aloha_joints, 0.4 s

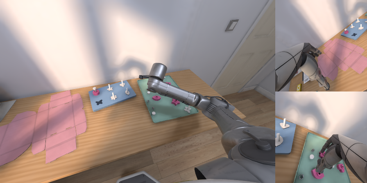R joints 38 45 -40 119 24 -99 75, 640 -254 105, 3 0 -100, 94 -35 3, 14, tips 16 29 122, 18 72 124, 7 47 80, -10 44 71. L joints -31 79 62 139 89 -86 33, 380 500 325, 0 0 -100, -100 0 0, 104, tips 9 10 133, 25 -112 135, 7 -113 135, -11 -113 131. Torso joints 653. Base. Head -15 44. Camera 133 -20 595, 69 -18 -70, -26 -97 0
[-0.539, 1.380, 1.080, 2.424, 1.556, -1.495, 0.581, 1.00, 0.009, 0.010, 0.133, 0.025, -0.112, 0.135, 0.007, -0.113, 0.135, -0.011, -0.113, 0.131, 0.655, 0.791, -0.701, 2.072, 0.413, -1.727, 1.303, 0.14, 0.016, 0.029, 0.122, 0.018, 0.072, 0.124, 0.007, 0.047, 0.080, -0.010, 0.044, 0.071, 0.653, 0.000, 0.000, 0.000, -0.259, 0.774]

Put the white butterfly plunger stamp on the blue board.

[-0.540, 1.380, 1.077, 2.425, 1.552, -1.493, 0.581, 1.00, 0.009, 0.010, 0.133, 0.025, -0.112, 0.135, 0.007, -0.113, 0.135, -0.011, -0.113, 0.131, 0.415, 0.963, -0.541, 2.289, 0.430, -1.801, 1.406, 0.14, 0.016, 0.029, 0.122, 0.018, 0.072, 0.124, 0.007, 0.047, 0.080, -0.010, 0.044, 0.071, 0.654, 0.000, 0.000, 0.000, -0.259, 0.774]
